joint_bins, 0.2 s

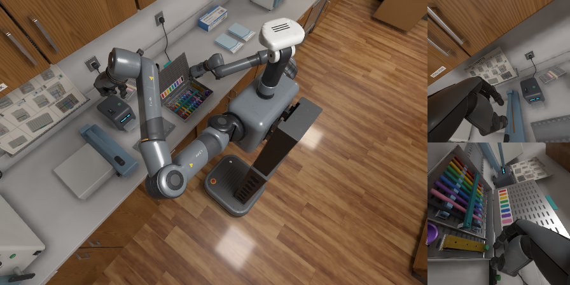R joints 29 62 -58 112 26 -32 6, 587 -157 64, 44 -14 -89, 49 87 11, 7, tips 17 30 123, 25 63 125, 6 44 73, -13 40 65. L joints 87 118 -53 130 95 -87 62, 458 370 483, 1 -1 -100, -90 -43 0, 11, tips 17 -27 123, 25 -65 125, 6 -44 75, -13 -40 67. Torso joints 757. Base. Camera -122 539 1121, 26 -36 -90, -76 -65 4

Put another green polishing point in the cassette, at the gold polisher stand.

143 148 130 129 179 123 131 18 128 128 128 128 128 128 128 128 128 128 128 128 128 127 128 127 128 128 128 28 128 128 128 128 128 128 128 128 128 128 128 128 128 128 128 128
